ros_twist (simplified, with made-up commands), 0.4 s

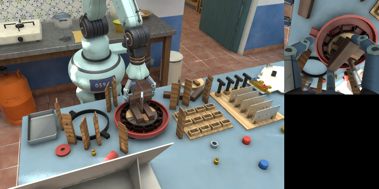R 384 89 117, 1 0 -100, 100 -2 1, 103, tips 0 -56 148, 55 26 147, -56 26 147. Base. Camera 1129 -180 687, -75 29 -59, 36 93 1

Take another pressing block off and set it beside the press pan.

twist: {linear: {x: -0.126, y: 0.215, z: 0.026}, angular: {x: 0.00, y: 0.01, z: -0.55}}
gripper: {position: 0.088}
thumb: {thumb_x: 0.000, thumb_y: 0.000, thumb_z: 0.000}
index: {index_x: 0.000, index_y: 0.000, index_z: 0.000}
middle: {middle_x: 0.000, middle_y: 0.000, middle_z: 0.000}
cmd_vel: {linear: {x: 0.000, y: 0.000}, angular: {z: 0.000}}
